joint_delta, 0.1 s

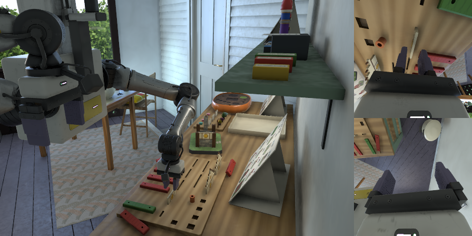R joints 16 119 3 125 124 -89 31, 312 -414 501, 0 0 -100, 0 -100 0, 94. L joints 71 27 -107 113 64 -75 -2, 380 64 82, 0 1 -100, -100 8 0, 28. Torso joints 556. Base. Camera 664 -822 690, -26 91 -34, 96 27 -2

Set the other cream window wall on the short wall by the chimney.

R501500500500500500500500 L491493496486492507494500 B500500500
